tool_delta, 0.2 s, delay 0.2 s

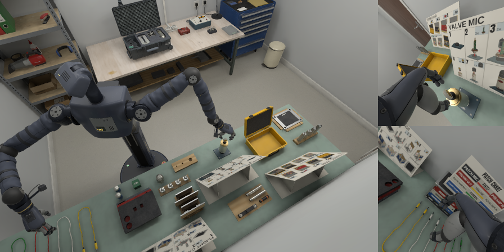R -719 1030 142, 0 100 0, 58 0 -82, 71, tips 15 4 125, 23 89 126, 7 90 126, -10 40 66, -21 39 59. L 227 1130 677, 0 100 0, -100 0 5, 43, tips 15 -18 124, 24 -76 125, 7 -76 125, -10 -40 66, -22 -40 59. Base. Camera 2153, -2 82 57, 100 3 0

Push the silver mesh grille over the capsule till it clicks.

R500499500500500500501t500500500m500500500r500500500l500500500 L500501495500500500500t500500500i500500500m500500500r500500499l500499499 B500500500
